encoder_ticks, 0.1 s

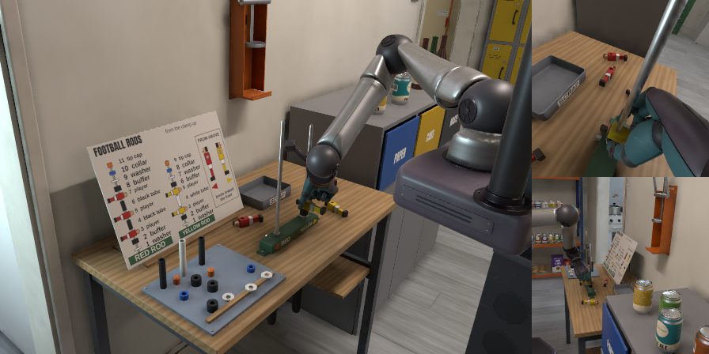R joints 22 82 50 117 53 -88 9, 475 56 71, 39 10 -92, 26 -97 0, 18, tips 15 24 124, 15 70 125, 6 44 71, -10 42 61, -22 40 55. Torso joints 721. Base. Camera -320 894 652, 69 -60 -41, -64 -77 4
2299,2984,2616,3378,2655,1047,2146,18,15,24,124,15,70,125,6,44,71,-10,42,61,-22,40,55,721,0,0,2048

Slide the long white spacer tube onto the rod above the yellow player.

2308,2960,2634,3402,2674,1039,2142,19,15,24,124,16,71,125,6,44,73,-10,40,65,-22,40,58,721,0,0,2048
